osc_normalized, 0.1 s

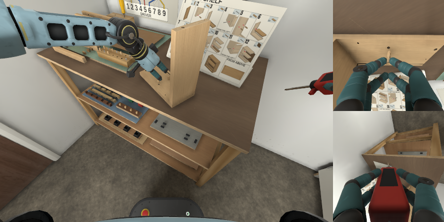R 364 -402 217, 64 0 -76, -59 64 -49, 29, tips 19 -22 129, 19 24 130, -19 26 130, -19 -25 130. L 594 22 71, 32 -44 -84, 81 59 0, 4, tips 18 9 132, 19 -11 132, -19 -7 130, -19 6 130. Base. Head 0 52. Camera 128 -2 415, 61 0 -79, 0 -100 0

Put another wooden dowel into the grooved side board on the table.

[0.000, 0.000, 0.000, 0.000, 0.000, 0.000, 0.74, 0.000, 0.000, 0.000, 0.000, 0.000, 0.000, 0.000, 0.000, 0.000, 0.000, 0.000, 0.000, -0.001, 0.005, -0.005, -0.013, 0.016, 0.001, 1.00, 0.000, 0.000, 0.000, 0.000, 0.000, 0.000, 0.000, 0.000, 0.000, 0.000, 0.000, 0.000, 0.000, 0.000, 0.000, 0.000, 0.000]
